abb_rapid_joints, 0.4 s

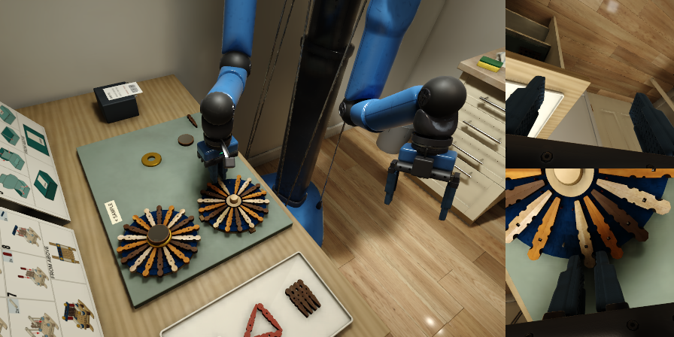R joints -32 11 96 0 -107 142, 436 6 54, 0 0 -100, 94 -34 0, 16. L joints 45 -4 140 0 -112 -45, 325 461 201, 29 29 -91, -4 96 29, 94. Torso joints 723. Base. Camera 873 402 693, -59 -38 -72, -61 79 8
T_ROB_R: MoveAbsJ [-31.9,10.9,96.5,0.0,-107.2,141.8], vmax, fine, tool0;
T_ROB_R: g_MoveTo 16.2;
T_ROB_L: MoveAbsJ [44.9,-4.5,140.4,-0.1,-112.0,-45.1], vmax, fine, tool0;
T_ROB_L: g_MoveTo 94.0;
Set_torso [723.2];
Set_base [0.0,0.0,0.0];

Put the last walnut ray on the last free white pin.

T_ROB_R: MoveAbsJ [-26.1,1.3,109.9,0.0,-111.2,136.0], vmax, fine, tool0;
T_ROB_R: g_MoveTo 23.2;
Set_base [-0.1,-0.1,0.0];
